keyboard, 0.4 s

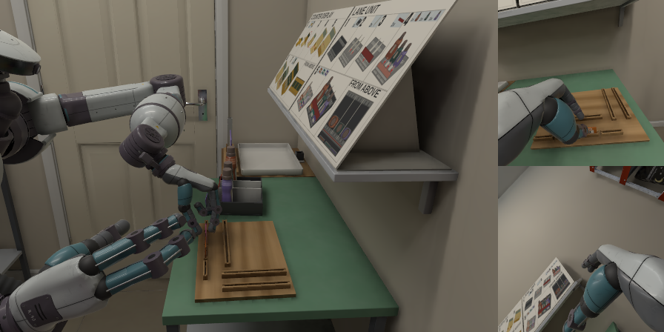R -137 256 420, 57 -17 80, 72 -36 -59, 119, tips 21 -14 152, 30 130 154, 6 130 155. L -103 460 776, 18 92 -35, -94 5 -34, 3, tips 21 -41 153, 24 -76 155, 9 -54 93. Camera 548, 1 36 93, 100 -2 0

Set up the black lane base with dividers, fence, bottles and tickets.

L> f7 s2
